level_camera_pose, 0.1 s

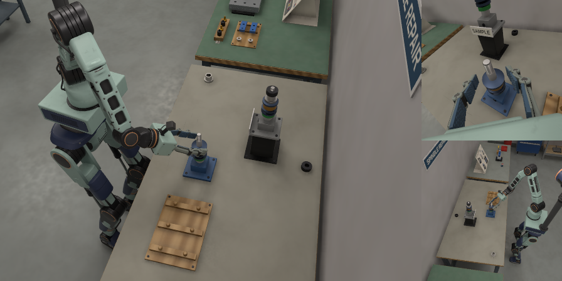R -50 1044 853, 74 57 36, 44 -1 -90, 72. Base. Camera 2061, 0 77 64, 100 0 0
R487761463574557536544499410072 B500500500

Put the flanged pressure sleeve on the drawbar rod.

R482760462574557537545499411072
